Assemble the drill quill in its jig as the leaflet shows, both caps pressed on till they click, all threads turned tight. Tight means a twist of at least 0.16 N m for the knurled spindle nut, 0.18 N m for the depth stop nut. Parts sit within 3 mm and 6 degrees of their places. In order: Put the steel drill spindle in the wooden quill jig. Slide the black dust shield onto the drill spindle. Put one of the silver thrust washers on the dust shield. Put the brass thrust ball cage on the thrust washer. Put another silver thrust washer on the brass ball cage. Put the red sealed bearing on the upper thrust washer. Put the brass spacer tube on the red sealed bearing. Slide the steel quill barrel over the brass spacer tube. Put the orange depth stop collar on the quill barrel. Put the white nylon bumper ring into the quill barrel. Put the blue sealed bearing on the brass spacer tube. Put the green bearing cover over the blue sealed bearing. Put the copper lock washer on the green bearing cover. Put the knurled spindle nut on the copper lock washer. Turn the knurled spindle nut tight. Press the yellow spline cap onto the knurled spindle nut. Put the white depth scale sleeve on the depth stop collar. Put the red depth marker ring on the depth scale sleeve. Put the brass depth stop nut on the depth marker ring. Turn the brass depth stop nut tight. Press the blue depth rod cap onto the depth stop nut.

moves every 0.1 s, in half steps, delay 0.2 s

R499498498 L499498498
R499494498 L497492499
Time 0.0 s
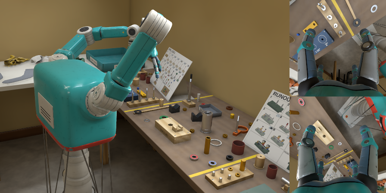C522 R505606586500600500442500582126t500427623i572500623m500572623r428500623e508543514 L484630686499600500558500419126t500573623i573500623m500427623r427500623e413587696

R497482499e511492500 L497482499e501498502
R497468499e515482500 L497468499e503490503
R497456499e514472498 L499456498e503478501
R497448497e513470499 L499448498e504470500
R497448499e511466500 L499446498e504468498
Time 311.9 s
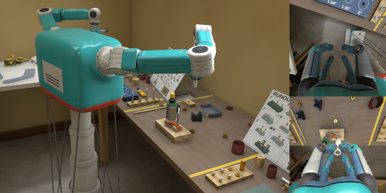C522 R560613586497600506463505407012t500488623i512500623m500513622r487500623e551571514 L423612715499600500600501496032t500523624i523500623m500477623r478500623e351563711

R444558496501496502500i481497488r519497489
R468554497501498502500i481497488r519497489
R488544499i481497489r519497489
R498528501i481497489r519497489
R498514501i481497489r519497489
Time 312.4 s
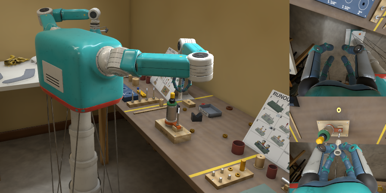C522 R545628585496600506467504406012t500488623i512500623m500513622r487500623e551576510 L423612715499600500600501496032t500523624i523500623m500477623r478500623e351563710

R497506499500498500500i481497488r519497489
Ri481497488r519497489
Ri481497488r519497489
Ri481497488r519497489
Ri481497488r519497489
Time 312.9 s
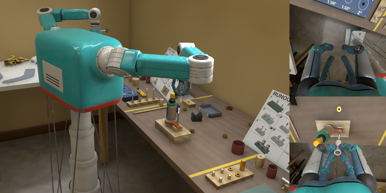C522 R545632585496600506468504405012t500488623i512500623m500513622r487500623e551578510 L423612715499600500600501496032t500523624i523500623m500477623r478500623e351563710

Ri481497488r519497489
Ri481497488r519497489
Ri481497488r519497489
Ri481497488r519497489
R497508499499500498500i481497488r519497489
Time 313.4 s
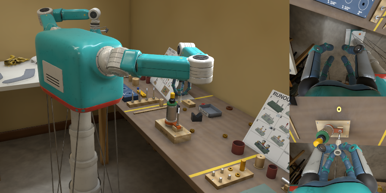C522 R545631585496600506468504406012t500488623i512500623m500513622r487500623e551578510 L423612715499600500600501496032t500523624i523500623m500477623r478500623e351563710

R497524499i481497488r519497489
R496532500499500498500i481497488r519497489
R497530499i481497488r519496489
R497524499499500498500t500513492i481497488r519496489
R497520499i481497488r519496489
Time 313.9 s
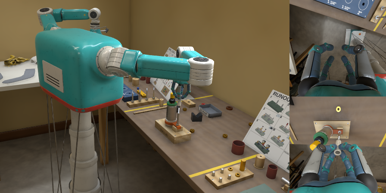C522 R545637585497600505468504405012t500488623i512500623m500513622r487500623e551580511 L423612715499600500600501496032t500523624i523500623m500477623r478500623e351563710

R500522500i481496488r519496489
R500530500t500513493i481497489r519496490
R499538498i481496489r519496490
R497540499i481496489r519496489
R500540500i481496489m501483490r519496489
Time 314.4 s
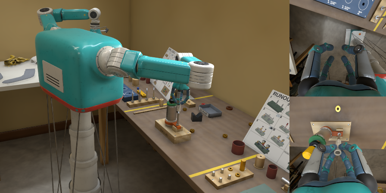C522 R545645585498600505468504405012t500488623i512500623m500513622r487500623e551584511 L423612715499600500600501496032t500523624i523500623m500477623r478500623e351563710

R500540500i481496489r519496489
R497540499i481496489r519496489
R497540499i481496489r519496489
R499532498i481496489r519496489
R499524498i481496489r519496489
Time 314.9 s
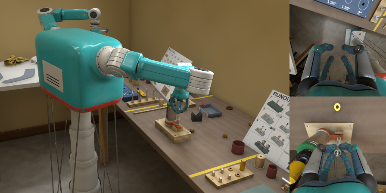C522 R545656585498600505468504405012t500488623i512500623m500513622r487500623e551590512 L423612715499600500600501496032t500523624i523500623m500477623r478500623e351563710

R500518500i481496489r519496489
R500514500i481496489r519496489
R499508498i481496489r519496489e501498502
Ri481496489r519496489
Ri481496489r519496489
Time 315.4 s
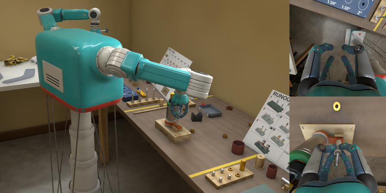C522 R545662586498600505468504405012t500488623i512500623m500513622r487500623e550594513 L423612715499600500600501496032t500523624i523500623m500477623r478500623e351563710

Ri481496489r519496489
Rt500512494i482498490m500484491r518498490 Lr499500500
R497502499t500506497i491498496m500492496r509498496 L492498508500496500500
Rt500499500i500500501m500500501r500500501 L485498522500490500500
R497500499t500498500i501500500m500501500r498500500 L472496541500480500500
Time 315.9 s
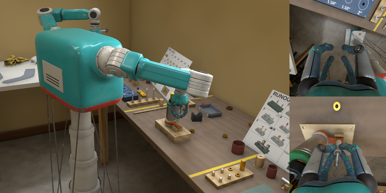C522 R545662585498600505468504405012t500488623i512500623m500513622r487500623e550593513 L423612715499600500600501496032t500523624i523500623m500477623r477500623e351563710

R499498498t500497500i502500500m500502500r497500500 L460496559500472500500
R499486498t500497500i503500499m500504499r497500499 L452496569500468500500
R499468498t500494500i507500500m500507500r494500500 L448498575500466500500
R497444499i506500500m500505501r495500500 L451498572502468499500
R497426499m500503501r496500500 L458498562502470499500
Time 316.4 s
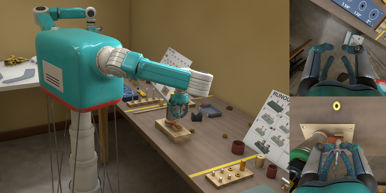C522 R545660585498600505468504405020t500484623i516500623m500517622r483500623e551593513 L414612729499600499598501519032t500523624i523500623m500477623r477500623e346561707

R500410500 L466496548500476500500
R501402497t500499500 L476496535500484500500
R506400489498496501500 L485498520500490500500
R511402475497488499500 L492498508
R519410459497482497500
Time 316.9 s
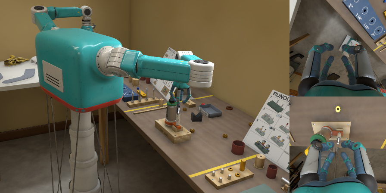C522 R545639585498600505468504405028t500479623i521500623m500521623r479500623e551583511 L405612743500600499592501540032t500523624i523500623m500477623r477500623e343560705

R527422447495480498500
R528434444495482498500
R526446449497484497500
R520458461497488499500
R515468469497492499500
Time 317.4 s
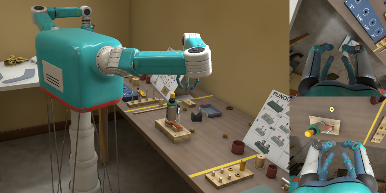C522 R551618573500600501483501401028t500479623i521500623m500521623r479500623e546570502 L404612744500600499591501541032t500523624i523500623m500477623r477500623e343560705

R509480481
R503490492500498500500
hold
hold
hold
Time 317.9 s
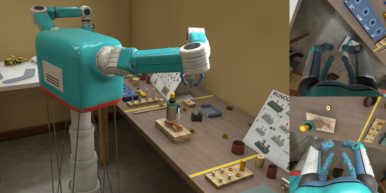C522 R554612568500600500488500401028t500479623i521500623m500521623r479500623e542565497 L404612744500600499591501541032t500523624i523500623m500477623r477500623e343560705

hold
hold
R498500501
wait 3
B500500498
B500500492
B500500484
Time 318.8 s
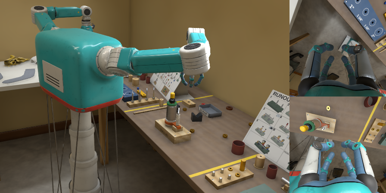C522 R554613568500600500488500401028t500479623i521500623m500521623r479500623e542565497 L404612744500600499591501541032t500523624i523500623m500477623r477500623e343560705

R499498498 B500500474
R498498496 L499496498 B501499466
R498498496 B501498459
L504498500 B500497453
B500496446
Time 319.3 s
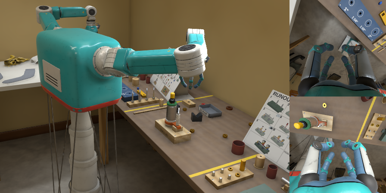C522 R552613560500600500482500402028t500479623i521500623m500521623r479500623e536565490 L414612745500600499594500535032t500523624i523500623m500477623r477500623e351560711

R497496497 B501495441
B501493436
B501492431
R500498500 L502498499502502499500 B501490425
B501488424
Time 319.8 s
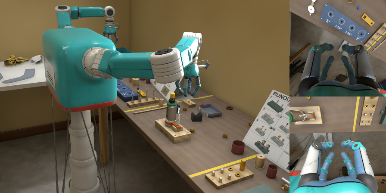C522 R545613537500600500463500407028t500479623i521500623m500521623r479500623e515565471 L446612745499600499599501516032t500523624i523500623m500477623r477500623e377560724

L500498500500500500500 B501486423
B501484421
R499498498 L499498498 B501482420
B502479418
B503477418
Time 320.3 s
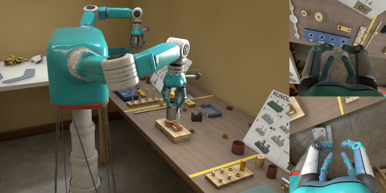C522 R526613507500600500438500422028t500479623i521500623m500521623r479500623e479565453 L492612735499600500599500486032t500523624i523500623m500477623r477500623e419560735

B504475419
B505473424
B506471428
B506469437
B505468446
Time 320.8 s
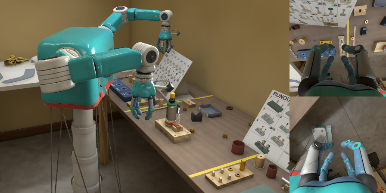C522 R497613481500600500416500445028t500479623i521500623m500521623r479500623e435565445 L536612708500600500590500456032t500523624i523500623m500477623r477500623e467560731

B504466452
B503464452
R501498497 B503463458
L498498501 B503461464
B502460471
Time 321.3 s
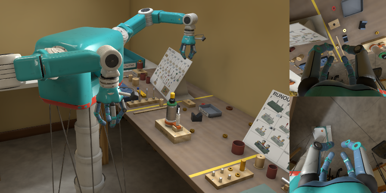C522 R471613468500600500405500468028t500479623i521500623m500521623r479500623e402565448 L565612678500600500576500435032t500523624i523500623m500477623r477500623e504560718

B501459482
B501458485
B500457486
R500498500 B500456499
L499498503
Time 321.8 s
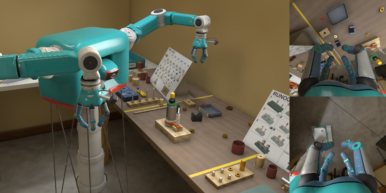C522 R457613464500600500402500480028t500479623i521500623m500521623r479500623e386565453 L578612660500600500567500426032t500523624i523500623m500477623r477500623e522560707

hold
hold
L496496502
hold
hold
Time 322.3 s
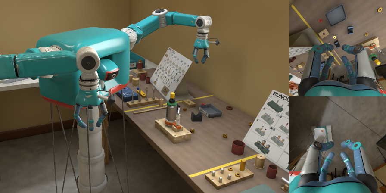C522 R458613463500600500402500480028t500479623i521500623m500521623r479500623e386565453 L578612660500600500567500425032t500523624i523500623m500477623r477500623e523560707

L507510512500498500500 B500500500
L514526527500494500500
L526544543500490500500
R494498501 L537558549500488500500
L538564556500488500500
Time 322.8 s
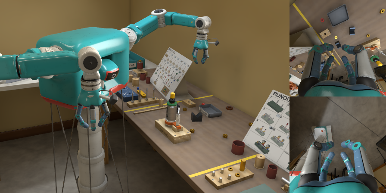C522 R459613463500600500402500480028t500479623i521500623m500521623r479500623e388565452 L579614663500600500569500427033t500523624i523500623m500477623r477500623e522560708

L539570564500486500500
R501498502 L541572567499484498500
L542574567499484498500
L540572566501486497500
R498496501 L534576562502486499500
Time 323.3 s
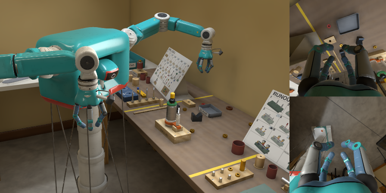C522 R457613463500600500402500480028t500479623i521500623m500521623r479500623e386565453 L590633678499600500577501436033t500523624i523500623m500477623r477500623e525566707

R501496502 L523586547500484500500
L513598525500484500500
L506604508501484497500
L501602502501486497500
L498590501499488498500
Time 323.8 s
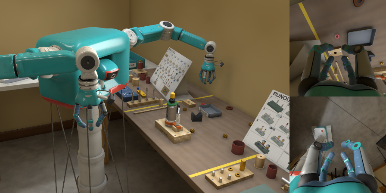C522 R458613463500600500402500480028t500479623i521500623m500521623r479500623e386565453 L598656691499600500585501448033t500523624i523500623m500477623r477500623e531579703

L498576501500488500500
L498558501500490500500
L498540501
L500522500500498500500
L500510500502498499500
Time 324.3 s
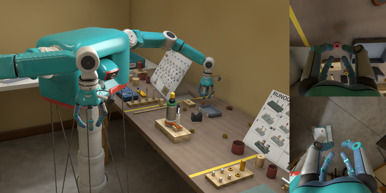C522 R458613463500600500402500480028t500479623i521500623m500521623r479500623e386565453 L598679691499600500591500458033t500523624i523500623m500477623r477500623e534593699

hold
hold
hold
L492514501497500499500
L487528499
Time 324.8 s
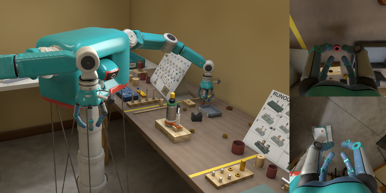C522 R458613463500600500402500480028t500479623i521500623m500521623r479500623e386565453 L599683691500600501591501459033t500523624i523500623m500477623r477500623e534595698

L487536501
L494534501
L497526499
L500516500
hold
